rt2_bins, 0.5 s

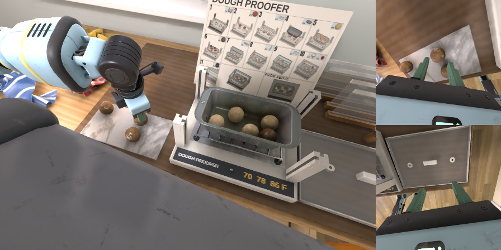R 433 -412 214, 10 2 -100, 18 -98 0, 66. L 399 297 90, 12 18 -98, -56 -80 -21, 45. Base. Head 24 57. Camera 168 28 502, 50 22 -84, 40 -91 0

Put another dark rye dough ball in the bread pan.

0 128 128 128 128 128 128 103 129 129 122 128 128 128 126 128 128 128 128 128
